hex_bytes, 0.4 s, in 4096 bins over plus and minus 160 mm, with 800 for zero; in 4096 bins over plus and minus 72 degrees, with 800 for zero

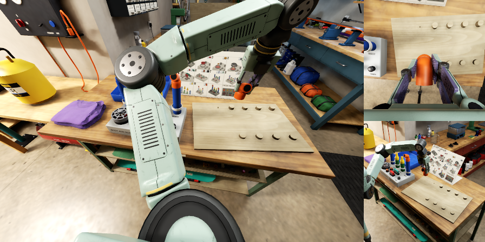R 243 252 430, 3 97 26, 100 -1 -8, 32. Base. Camera 517, 0 72 69, 100 0 0

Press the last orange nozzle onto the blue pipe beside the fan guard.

8FF3B16187FE803820CF2800800800
